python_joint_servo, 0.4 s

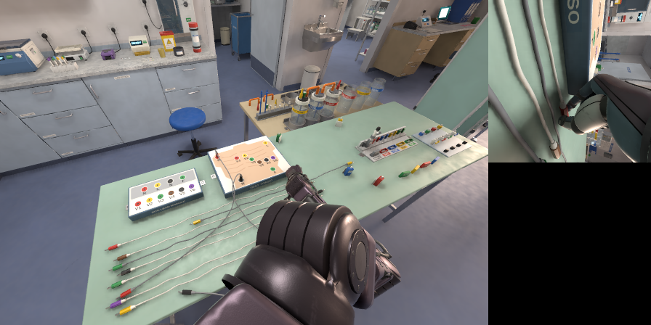R joints -37 22 41 103 -9 -50 4, 157 -593 861, -35 -61 -71, 86 -51 1, 1, tips 12 31 104, 13 51 106, 6 37 61, -8 34 54, -18 33 49. Torso joints 762. Base. Head -56 48. Camera 92 -69 1482, 37 -56 -74, -83 -55 0
arm.servo_j([-0.645, 0.384, 0.724, 1.805, -0.157, -0.867, 0.072])
arm.gripper.move(0.001)
arm.move_thumb(0.012, 0.031, 0.104)
arm.move_index(0.013, 0.051, 0.106)
arm.move_middle(0.006, 0.037, 0.061)
arm.move_ring(-0.008, 0.034, 0.054)
arm.move_little(-0.018, 0.033, 0.049)
torso.move(0.762)
base.move(0.000, 0.000, 0.000)
head.move(-0.986, 0.830)

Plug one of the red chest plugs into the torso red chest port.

arm.servo_j([-0.681, 0.406, 0.754, 1.879, -0.101, -0.934, 0.053])
arm.gripper.move(0.000)
arm.move_thumb(0.013, 0.038, 0.102)
arm.move_index(0.014, 0.042, 0.103)
arm.move_middle(0.006, 0.037, 0.057)
arm.move_ring(-0.008, 0.034, 0.051)
arm.move_little(-0.017, 0.033, 0.046)
